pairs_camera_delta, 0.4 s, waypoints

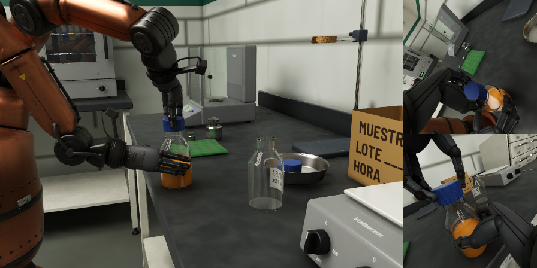R -62 56 821, 63 16 76, 74 14 -65, 63, tips 13 3 105, 17 77 106, 3 79 105, -11 77 102. L -58 -29 803, 3 97 24, -8 24 -97, 39, tips 13 -13 104, 18 -63 105, 4 -64 105, -11 -58 102. Camera 310, -3 -97 -24

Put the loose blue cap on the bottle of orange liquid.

R: position x=+0 y=+0 z=+0 rotation rx=+0.0 ry=+0.0 rz=-0.1 grip=-15 thumb thumb_x=+2 thumb_y=+42 thumb_z=-10 index index_x=-1 index_y=-24 index_z=-1 middle middle_x=+0 middle_y=-12 middle_z=-1 ring ring_x=+0 ring_y=-7 ring_z=+0 | L: position x=+0 y=+10 z=+2 grip=-15 thumb thumb_x=+2 thumb_y=-29 thumb_z=-8 index index_x=-1 index_y=+16 index_z=-4 middle middle_x=+0 middle_y=+11 middle_z=-3 ring ring_x=+0 ring_y=+1 ring_z=+0
